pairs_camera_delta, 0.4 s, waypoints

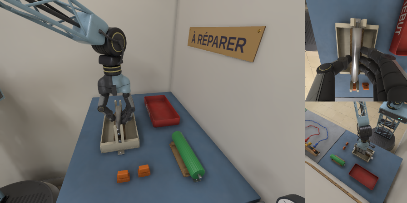R -138 57 565, -1 88 47, 97 -10 20, 21, tips 0 -24 176, 30 20 179, 0 20 179, -30 20 179. Camera 405, 2 -89 -46

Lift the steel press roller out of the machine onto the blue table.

position x=-1 y=+0 z=+0 grip=-18 thumb thumb_x=+0 thumb_y=+33 thumb_z=-17 index index_x=+0 index_y=-17 index_z=-7 middle middle_x=+0 middle_y=-16 middle_z=-8 ring ring_x=+0 ring_y=-17 ring_z=-8
